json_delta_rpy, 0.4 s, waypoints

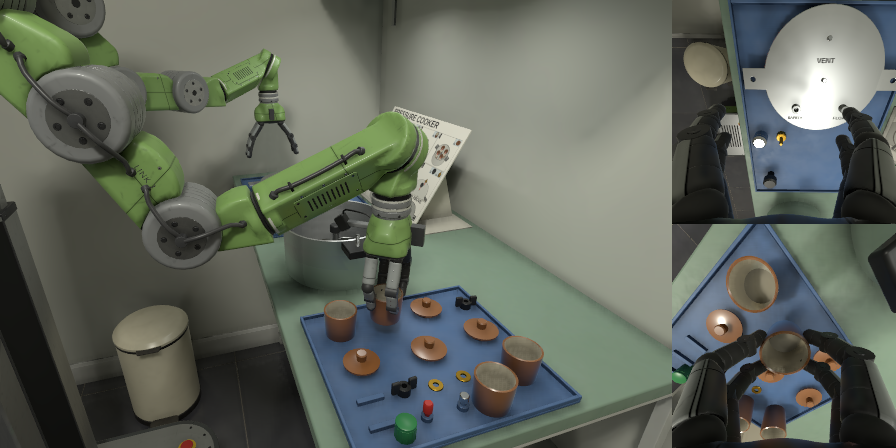R 554 -238 77, 0 0 -100, 63 78 0, 38, tips 19 -26 146, 18 29 146, -18 26 146, -18 -24 146. L 503 531 146, 0 0 -100, 100 -2 0, 126, tips 18 74 147, 18 -74 147, -18 -73 147, -18 74 147. Base. Camera 298 -759 465, 28 87 -41, 95 -31 -1

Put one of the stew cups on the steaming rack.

{"right": {"position": {"x": 10.9, "y": 24.5, "z": 43.5}, "rotation": {"roll": 0.2, "pitch": 0.3, "yaw": 7.0}, "grip": 0.19, "thumb": {"thumb_x": -0.5, "thumb_y": 16.1, "thumb_z": -5.4}, "index": {"index_x": 0.0, "index_y": -24.0, "index_z": -7.5}, "middle": {"middle_x": 0.0, "middle_y": -23.6, "middle_z": -7.7}, "ring": {"ring_x": 0.0, "ring_y": 21.8, "ring_z": -7.6}}, "left": {"grip": 0.80, "thumb": {"thumb_x": 0.0, "thumb_y": -15.9, "thumb_z": 0.3}, "index": {"index_x": 0.0, "index_y": 16.2, "index_z": -0.5}, "middle": {"middle_x": 0.0, "middle_y": 16.2, "middle_z": -0.5}, "ring": {"ring_x": 0.0, "ring_y": -16.2, "ring_z": -0.5}}, "base": {"forward": -0.3, "left": -0.2, "turn_left": 0.0}}
